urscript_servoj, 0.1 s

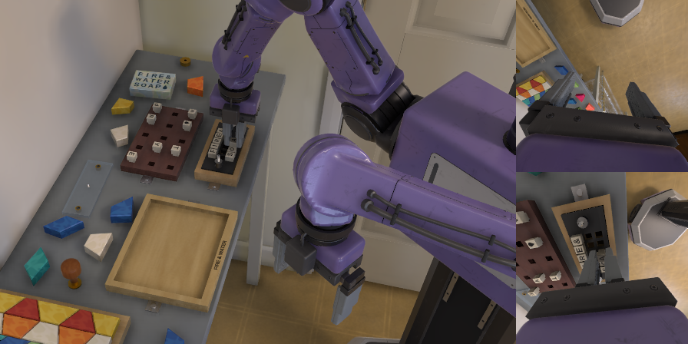R joints 156 11 -74 136 50 -38 -134, 144 -527 55, 0 0 -100, -57 82 0, 15. L joints 132 5 76 82 99 108 -143, 419 -68 279, 0 0 -100, 0 100 0, 94. Torso joints 727. Camera 821 213 973, -50 -49 -71, -73 68 5
servoj([2.7188, 0.1991, -1.3000, 2.3794, 0.8671, -0.6578, -2.3436]) # right
rq_move(213) # right
servoj([2.3118, 0.0857, 1.3336, 1.4254, 1.7194, 1.8839, -2.5018]) # left
rq_move(0) # left
set_torso([0.727])

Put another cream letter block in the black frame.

servoj([2.7205, 0.2278, -1.2902, 2.3763, 0.8686, -0.6280, -2.3612]) # right
rq_move(254) # right
servoj([2.3116, 0.0839, 1.3333, 1.4234, 1.7194, 1.8844, -2.5024]) # left
